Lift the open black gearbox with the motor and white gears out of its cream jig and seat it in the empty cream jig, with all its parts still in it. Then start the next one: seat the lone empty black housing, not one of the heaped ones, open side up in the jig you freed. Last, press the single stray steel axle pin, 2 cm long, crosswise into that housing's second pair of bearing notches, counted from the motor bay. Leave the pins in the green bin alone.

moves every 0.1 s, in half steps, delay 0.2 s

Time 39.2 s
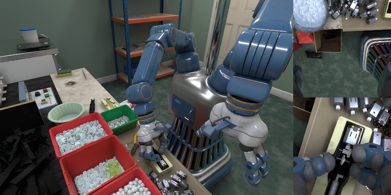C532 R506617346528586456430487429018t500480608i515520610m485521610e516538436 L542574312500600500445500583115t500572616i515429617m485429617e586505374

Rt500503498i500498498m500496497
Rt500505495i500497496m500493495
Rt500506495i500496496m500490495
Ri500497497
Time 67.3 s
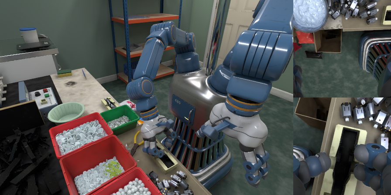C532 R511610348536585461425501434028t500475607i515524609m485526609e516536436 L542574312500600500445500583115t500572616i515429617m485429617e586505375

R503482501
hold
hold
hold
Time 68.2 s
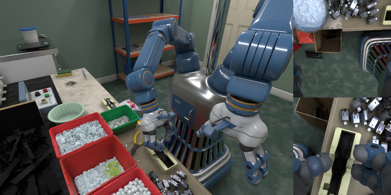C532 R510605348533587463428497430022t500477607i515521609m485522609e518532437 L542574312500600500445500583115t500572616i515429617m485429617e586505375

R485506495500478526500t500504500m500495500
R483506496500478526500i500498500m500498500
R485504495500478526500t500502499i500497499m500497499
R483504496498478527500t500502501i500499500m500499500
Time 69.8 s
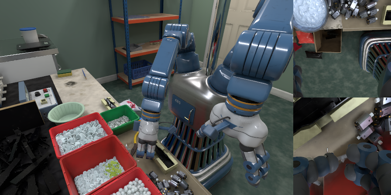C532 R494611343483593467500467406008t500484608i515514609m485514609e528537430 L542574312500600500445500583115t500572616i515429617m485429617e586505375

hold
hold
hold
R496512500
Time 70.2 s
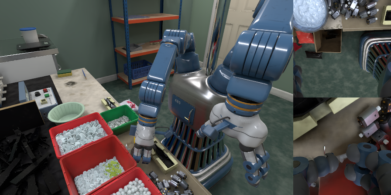C532 R492614342482593468503468405008t500484608i515514609m485514609e527541429 L542574312500600500445500583115t500572616i515429617m485429617e586505375

R491522501503500501500
R489530502504500500500
R488528500504500500500
R493522500
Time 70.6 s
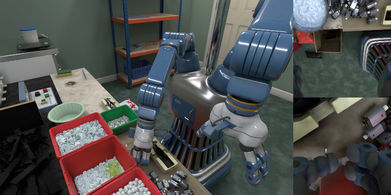C532 R490617342482593469503469405008t500484608i515514609m485514609e527544429 L542574312500600500445500583115t500572616i515429617m485429617e586505375

R496516500
R504508502
R511504502
R513504499
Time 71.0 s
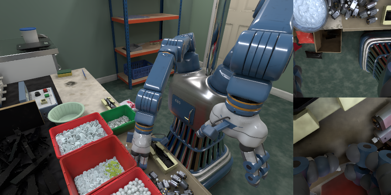C532 R489622342482594470503470405007t500485607i515514609m485514609e525550428 L542574312500600500445500583115t500572616i515429617m485429617e586505375

R513502499t500498502
R514502500
R514502500
R512496500t500498502
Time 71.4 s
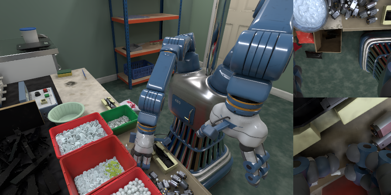C532 R492622342482594470503470405007t500485607i515514609m485514609e527549428 L542574312500600500445500583115t500572616i515429617m485429617e586505375

R508490502
R508488505
R508490509502502496500
R500490512506502487500t500500499
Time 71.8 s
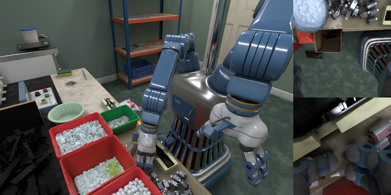C532 R494621342482594470503470405008t500483609i515514609m485514609e528547428 L542574312500600500445500583115t500572616i515429617m485429617e586505375

R490486514509502477500t500501499
R486486516508502476500
R491488513507500481500
R495494508504500491500
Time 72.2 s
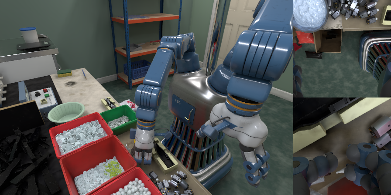C532 R493618345492597475498475403008t500484608i515514609m485514609e525548429 L542574312500600500445500583115t500572616i515429617m485429617e586505375

hold
R500498500
hold
R499500498
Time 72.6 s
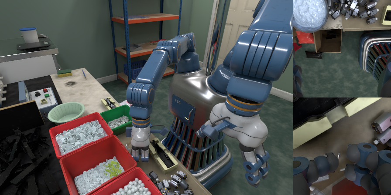C532 R492617346499597477496477403007t500484608i515514609m485514609e522552429 L542574312500600500445500583115t500572616i515429617m485429617e586505375

R493504493494498506500
R484508486490496511500
R484512486490496511500
R487518491494498509500
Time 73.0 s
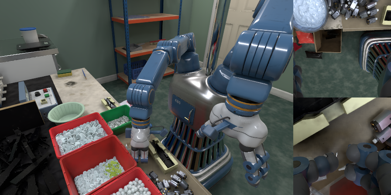C532 R491618345496597475498475403007t500484608i515514609m485514609e522552429 L542574312500600500445500583115t500572616i515429617m485429617e586505375

R492516495
R497514499
hold
hold
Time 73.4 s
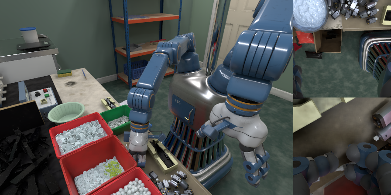C532 R488621343492595471501471404007t500484608i515514609m485514609e522553429 L542574312500600500445500583115t500572616i515429617m485429617e586505375

Rt500498501
hold
hold
R504502500t500498502
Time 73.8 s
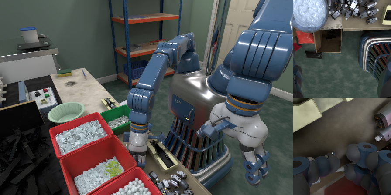C532 R488622343492595471501471404006t500485607i515514609m485514609e522554429 L542574312500600500445500583115t500572616i515429617m485429617e586505375

R509502499t500497502
R513502499
R512504500t500497502
R512504500
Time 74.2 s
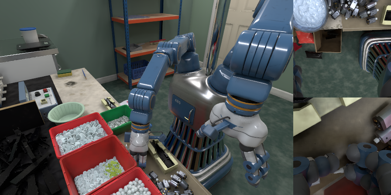C532 R489622343492595471501471404007t500485607i515514609m485514609e522553429 L542574312500600500445500583115t500572616i515429617m485429617e586505375

R512502500
R512502500t500497503
R510502501
hold
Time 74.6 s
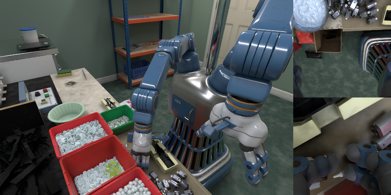C532 R492622343492595471501471404007t500484607i515514609m485514609e523552429 L542574312500600500445500583115t500572616i515429617m485429617e586505375

R503504501t500497502
hold
hold
hold
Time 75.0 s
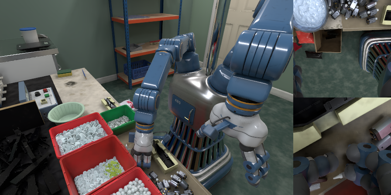C532 R493622343492595471501471404007t500484608i515514609m485514609e524550429 L542574312500600500445500583115t500572616i515429617m485429617e586505375

hold
R503496501
R501488502
R495486510503506493500
R490486518507510488500t500501499
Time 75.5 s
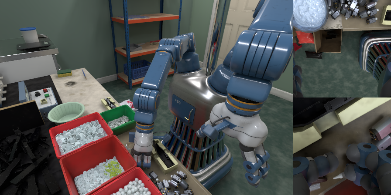C532 R493621343492595471501471404008t500483608i515514609m485514609e524550429 L542574312500600500445500583115t500572616i515429617m485429617e586505375

R490492518507510488500
R494496513506508491500t500502498
R496498509
hold
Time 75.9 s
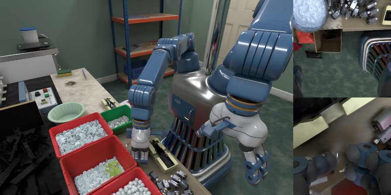C532 R491619346496597475494475403009t500482609i515514609m485514609e522550429 L542574312500600500445500583115t500572616i515429617m485429617e586505375

R500498500t500501500
hold
hold
R505486504
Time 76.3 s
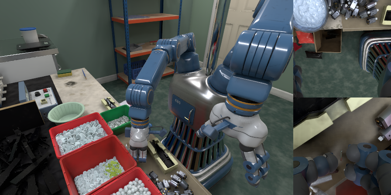C532 R491619347498597477492477403008t500483608i515514609m485514609e521551430 L542574312500600500445500583115t500572616i515429617m485429617e586505375

R512472507500502500500
R516466511502512496500
R521472515505524492500
R523480514505530490500
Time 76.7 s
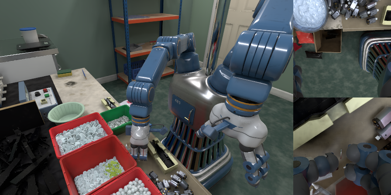C532 R492616347497597477491477403008t500484608i515514609m485514609e522547430 L542574312500600500445500583115t500572616i515429617m485429617e586505375

R521488515505534490500e519476500
R519492514505534490500
R520494513505534490500
R520494513505534490500
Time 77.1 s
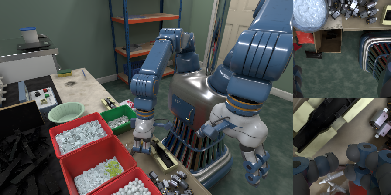C532 R496611350500598480469481407007t500484608i515514609m485514609e524540431 L542574312500600500445500583115t500572616i515429617m485429617e586505375

R519494511505534490500
R519496511505534490500
R519496511506532491500
R516496511505526492500
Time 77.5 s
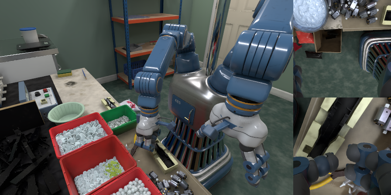C532 R500610353503599484445488417007t500484608i515514609m485514609e527536431 L542574312500600500445500583115t500572616i515429617m485429617e586505375

R513496509503520493500
hold
R501498502500504500500
hold
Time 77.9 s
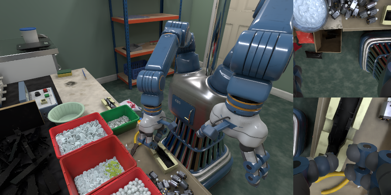C532 R504610355506599486429494430007t500484608i515514609m485514609e529534431 L542574312500600500445500583115t500572616i515429617m485429617e586505375

hold
Rt500497500i500503500m500503500
Rt500492500i500509500m500509500
Rt500488500i500512500m500514500
Rt500482500i500518500m500515500
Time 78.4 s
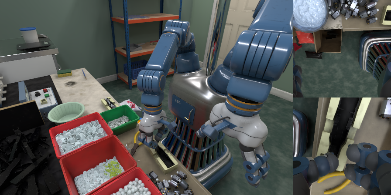C532 R504609355505599486427494432008t500484608i515515609m485514609e529533431 L542574312500600500445500583115t500572616i515429617m485429617e586505375

Rt500481504i500518504m500520504
Rt500480506i500522507m500519506
Rt500480507i500520507m500523508
Rt500481505i500520505m500523506
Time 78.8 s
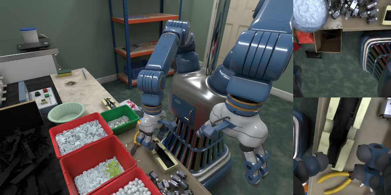C532 R504609355505599486427494431037t500469609i515529610m485528610e529533431 L542574312500600500445500583115t500572616i515429617m485429617e586505375

Rt500480503i500521503m500520503
Rt500478501i500522501m500518501
Rt500483500i500517500m500516500
Rt500489500i500511500
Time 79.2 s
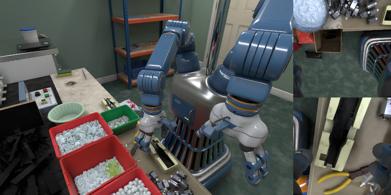C532 R504610355505599486427494431082t500447616i515551617m485553618e529533431 L542574312500600500445500583115t500572616i515429617m485429617e586505375

hold
Rt500497499i500504499m500504499
hold
hold
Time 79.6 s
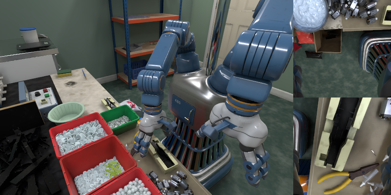C532 R504610355505599486427494431115t500430616i515569618m485568618e529533431 L542574312500600500445500583115t500572616i515429617m485429617e586505375

Ri500501500
hold
hold
R501512502
R501524502
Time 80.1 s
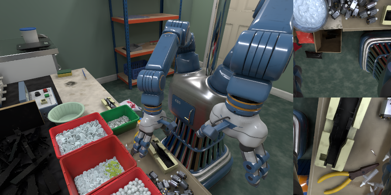C532 R504610355505599486427494431115t500429616i515571617m485570617e529533431 L542574312500600500445500583115t500572616i515429617m485429617e586505375

R500534500
R500540500
R500536500
R500528500
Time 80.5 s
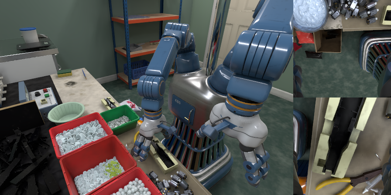C532 R504615355505599486427495431115t500429615i515571617m485570617e528535431 L542574312500600500445500583115t500572616i515429617m485429617e586505375

R502518499
R503514501
hold
hold
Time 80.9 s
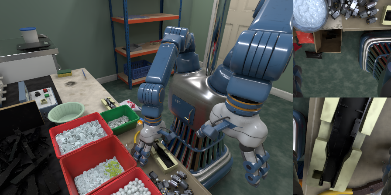C532 R504621355505599486427494431115t500429615i515571617m485570617e528539430 L542574312500600500445500583115t500572616i515429617m485429617e586505375

hold
hold
R500502500m500499501
hold
R504504500
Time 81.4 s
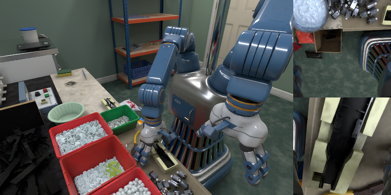C532 R504621355505599486427494431115t500429615i515571617m485571617e528539430 L542574312500600500445500583115t500572616i515429617m485429617e586505375

R507504500
R510502501m500498501
R512502500
R513502499m500496502
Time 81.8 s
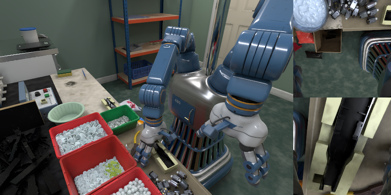C532 R505622355505599486427494432115t500429615i515571617m485573617e529539429 L542574312500600500445500583115t500572616i515429617m485429617e586505375

R513502501
Rm500495502
hold
Rm500494502
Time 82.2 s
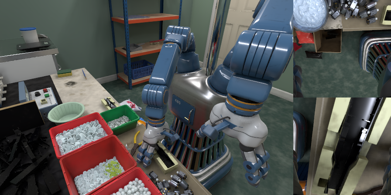C532 R507622355505599486427494432115t500429615i515571617m485573616e530538429 L542574312500600500445500583115t500572616i515429617m485429617e586505375

R503502501m500494502
R503500501
R501490502
R498480501m500495502
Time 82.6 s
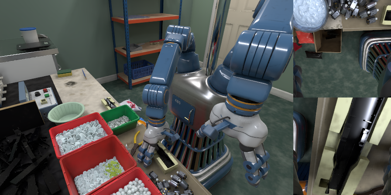C532 R507622355505599486427494432115t500429615i515571617m485571617e530538429 L542574312500600500445500583115t500572616i515429617m485429617e586505375

R486474497m500498501
R473474496m500502500
R470480498m500503499
R475486497m500503499
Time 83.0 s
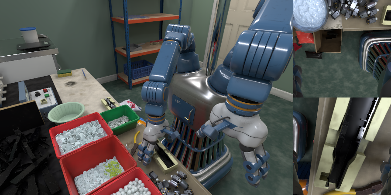C532 R506618355505599486427494431115t500429615i515571617m485567618e529537430 L542574312500600500445500583115t500572616i515429617m485429617e586505375

R487492499
hold
R500498500
hold
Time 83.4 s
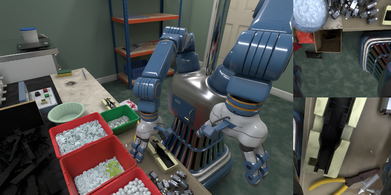C532 R501615354506599486427495431115t500429615i515571617m485570618e527539430 L542574312500600500445500583115t500572616i515429617m485429617e586505375

R501502502
R507510503
R512518504
R512522504
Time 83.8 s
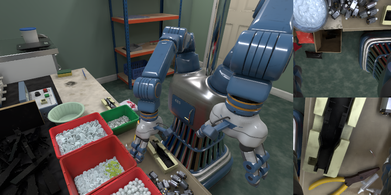C532 R501615354505599486427495431115t500429615i515571617m485570618e527539430 L542574312500600500445500583115t500572616i515429617m485429617e586505375

R508522505
R504520502
R503516501
R504508500
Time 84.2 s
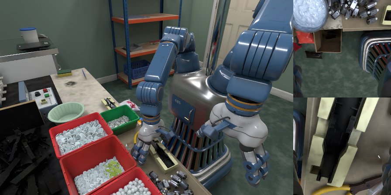C532 R503620355505599486427494431115t500429615i515571617m485570618e527539430 L542574312500600500445500583115t500572616i515429617m485429617e586505375

R510502501
R510502501
R510502501m500498501
R510502501
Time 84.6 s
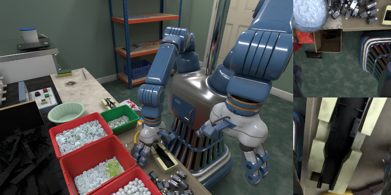C532 R504622355505599486427494432115t500429615i515571617m485572617e528539430 L542574312500600500445500583115t500572616i515429617m485429617e586505375

R510502501m500497501
R509502499
R509502499m500496502
R512502500
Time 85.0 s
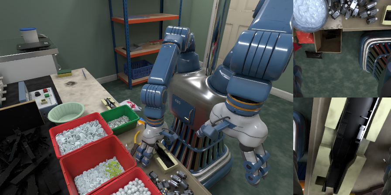C532 R506622355505599486427494431115t500429615i515571617m485572617e529538429 L542574312500600500445500583115t500572616i515429617m485429617e586505375

R512500500
R510502501m499496502
R510500501
R506492501m499496502
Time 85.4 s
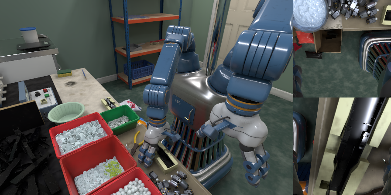C532 R508622354505599486427494432115t500429615i515571617m485572617e530538429 L542574312500600500445500583115t500572616i515429617m485429617e586505375

R501484502
R493474500m500497501
R486468500m500501499
R478466500
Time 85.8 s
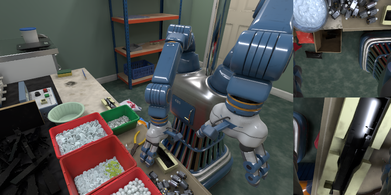C532 R509620355505599486427494431115t500429615i515571617m484569618e531537429 L542574312500600500445500583115t500572616i515429617m485429617e586505375

R476468499
R480474498
R487482499
R493490500
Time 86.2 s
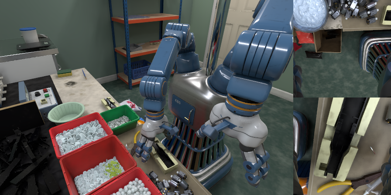C532 R505613354505599486427494432115t500429615i515571617m484569618e529536431 L542574312500600500445500583115t500572616i515429617m485429617e586505375

hold
hold
hold
R499500498500494500500t500504501i500494500m501494500
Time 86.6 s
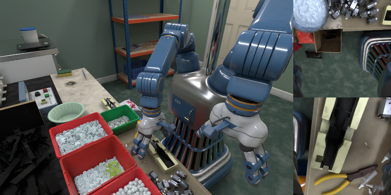C532 R503611354505599486427494431115t500429615i515571617m484570617e528536431 L542574312500600500445500583115t500572616i515429617m485429617e586505375

R498500497499490503500t500512500i500489500m501489500
R497502495498488504500t500512500i500489500m500488500
R500500496498488504500t500511499i500490499m500489499
R498500497498488504500t500510499i500490499m500489499
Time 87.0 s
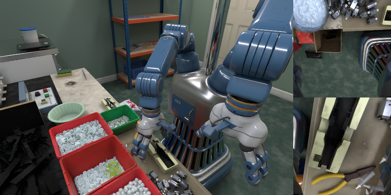C532 R502611354505599486431493428106t500435617i515563618m485563618e527537431 L542574312500600500445500583115t500572616i515429617m485429617e586505375

R498500497499488503500t500511500i500490500m500489500
R498502497499490503500t500512499i500489499m500488498
R497502495498490504500t500512497i500488497m500487496
R497500495498488504500t500512494i500488495m500488493
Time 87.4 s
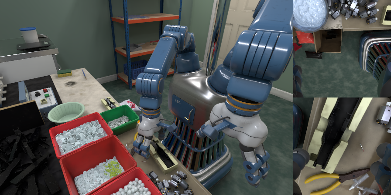C532 R502611353504599486438491422082t500447616i515553618m485551617e527537430 L542574312500600500445500583115t500572616i515429617m485429617e586505375

R498500497499488503500t500513493i500487493m500487494
R498500497499488503500t500512494i500488494m500488495
R498500497497488502500t500511497i500488496m500488498
R498500497497488502500t500511498i500489498m500489499
